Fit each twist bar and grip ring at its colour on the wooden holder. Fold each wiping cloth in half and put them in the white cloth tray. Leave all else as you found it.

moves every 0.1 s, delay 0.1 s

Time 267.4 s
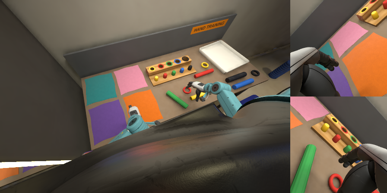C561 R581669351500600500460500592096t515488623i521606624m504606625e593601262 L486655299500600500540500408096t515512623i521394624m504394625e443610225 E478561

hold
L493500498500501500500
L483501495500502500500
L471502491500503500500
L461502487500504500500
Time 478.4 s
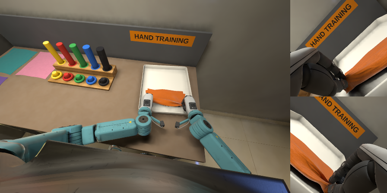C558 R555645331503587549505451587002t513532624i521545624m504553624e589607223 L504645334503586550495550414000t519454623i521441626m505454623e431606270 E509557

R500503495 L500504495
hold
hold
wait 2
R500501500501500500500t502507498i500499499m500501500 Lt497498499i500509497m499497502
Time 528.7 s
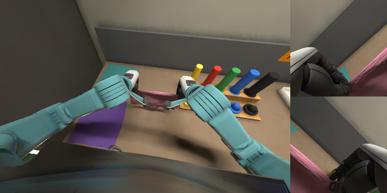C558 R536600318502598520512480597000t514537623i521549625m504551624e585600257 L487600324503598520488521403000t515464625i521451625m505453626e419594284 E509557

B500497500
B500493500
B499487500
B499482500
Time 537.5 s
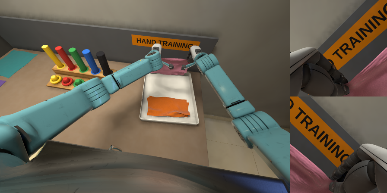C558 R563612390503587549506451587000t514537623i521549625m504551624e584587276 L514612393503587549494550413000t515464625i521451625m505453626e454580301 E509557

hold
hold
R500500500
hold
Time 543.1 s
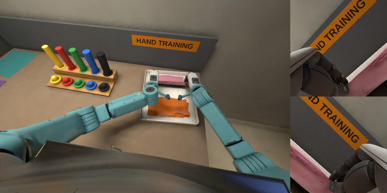C558 R561632362504584554506446584000t514537623i521549625m504551624e586604248 L512632365504584555494555417000t515464625i521451625m505453626e444598285 E509557

R499509490501500500500 L499509490
R499509491 L499509491501500500500
R499510491501500500500 L499509491
R499509491 L499509491501500500500
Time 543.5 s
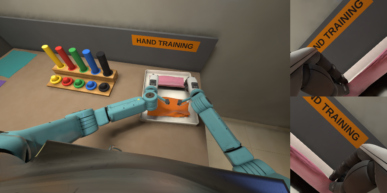C558 R561636357504583555506445583000t514537623i521549625m504551624e585606243 L512636361504583556494556417000t515464625i521451625m505453626e442600282 E509557

R499509491501500500500e498503490 L499509491
R500509491e498503490 L499510491501500500500
R500510490501500499500e497503490 L499510491
R499509491e495503490 L499509491501500500500
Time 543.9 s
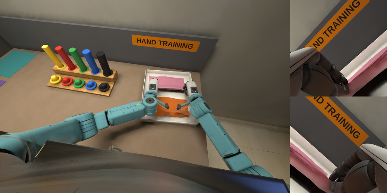C558 R560639354504583556506444582000t514537623i521549625m504551624e583608239 L512639358504582557494557418000t515464625i521451625m505453626e442601280 E509557

R499509491 L499509491
R499508492 L499509491
R500507493 L500507492
R500506495 L500505495
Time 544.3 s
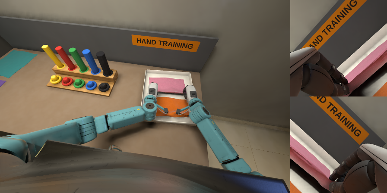C558 R560644350504582557506443582000t514537623i521549625m504551624e581609234 L511644353504582557494558418000t515464625i521451625m505453626e442603277 E509557

R499504496 L499504497
R499502498 L499503498
L500501499
hold
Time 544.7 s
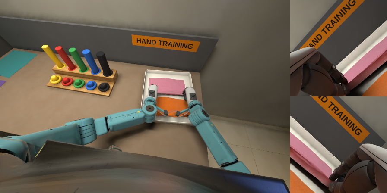C558 R560645348504582557506443582000t514537623i521549625m504551624e580609233 L511646352504582557494558418000t515464625i521451625m505453626e442604276 E509557

R501500500
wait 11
Rt502505499i499495498m500501500 Lt500490497i500503498m500501498
Rt502498500i500505501m500508501 Lt500499499i500493501m499491500
Rt502492501i500515501m500514501 Lt500507500i500490500m499484500
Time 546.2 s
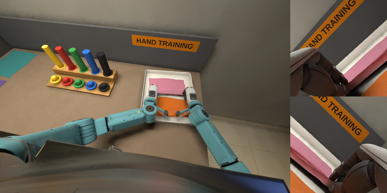C558 R560646348504582557506443582000t514537623i521549625m504551624e580609233 L511646352504582557494558418000t515464625i521451625m505453626e442604276 E509557

Rt501490501i500517500m500514501 Lt500510499i500483501m500481500
Rt500491501i500515500 Lt500510500i500484500
Ri500507499 Li500489499
Rt500498500 Lt500502500i500496499
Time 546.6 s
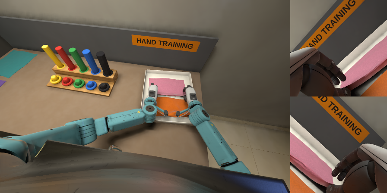C558 R560646348504582557506443582022t515528624i521565626m504566625e580609233 L511646352504582557494558418021t515472624i521436626m504435625e442604276 E509557

hold
hold
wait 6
R500499498 L500499498
R499497495 L499497495
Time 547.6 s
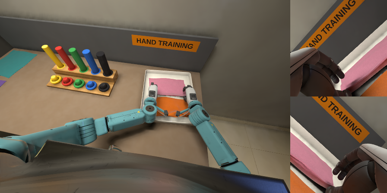C558 R560646348504582557506443582026t515526624i521567625m504567626e580609233 L511646352504582557494558418026t515474624i521433625m504432625e442604276 E509557

R499496492 L499496492
R499495491 L499495491
R499495491501500500500 L499494491
R499495491 L499494491
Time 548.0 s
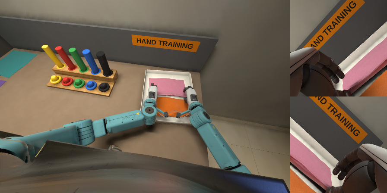C558 R560644345504582557506443582026t515526624i521567625m504567626e581609230 L511644348504582557494558418026t515474624i521433625m504432625e440604275 E509557

R499496493 L500496493
R500497496 L500498495
R500499498 L500499498
hold
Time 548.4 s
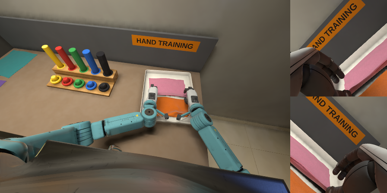C558 R560642342504582557506442582026t515526624i521567625m504567626e582609227 L511642345504582557494557418026t515474624i521433625m504432625e439605273 E509557

hold
hold
R500493495497500501500t500495500i500505501m500506500 L500493495497500501500t500506500i500494500m500494500
R500485490494500501500t500489500i500511501m500511500 L499485489494500501500t500511500i500489500m500489500e493499502
R501478484492500501500t500484500i500516500m500516500 L496478484491500501500t500516500i500484500m500484500e490498503
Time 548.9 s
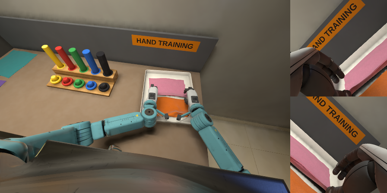C558 R560641341504583556506444582028t515526624i521568625m504568626e584609227 L511641345504583556494556418028t515475624i521432625m504431625e439605273 E509557

R502476479489500501500t500486500i500513500m500513500 L493475481489500501500t500518500i500482500m500482500
R506478476487500501500 L486477481487501502500t500519500i500482500m500482500
R513482475487501501500e531484499 L478481482487501502500t500516501i500482500m500482500
R518485475487501502500 L472486485487501502500t500516499m500485500
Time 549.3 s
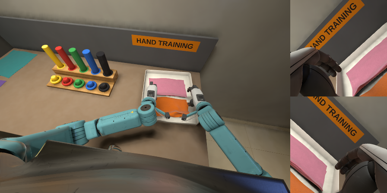C558 R561632332503590543507457590059t515510625i522584626m504584626e595604226 L508632337503590543493543410069t515495624i521411625m504411625e433604273 E509557

R521488475487502502500 L469490487487502502500
R523490475487502501500 L468491487488502502500i500496500
R523491476487502501500 L468491487488501502500e473491501
R521492478488502502500 L471492489489501501500e475491502
